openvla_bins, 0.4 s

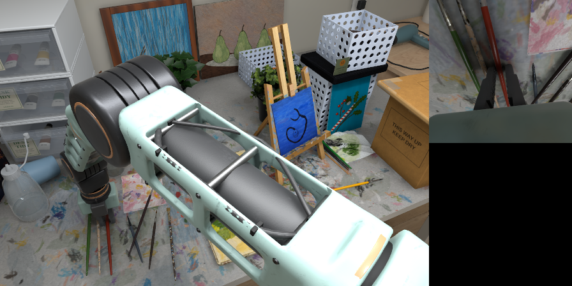R -278 214 853, 3 77 64, 95 -21 22, 16. Camera 700, -2 -76 -65

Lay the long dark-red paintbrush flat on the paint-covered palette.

128 129 129 128 128 128 0
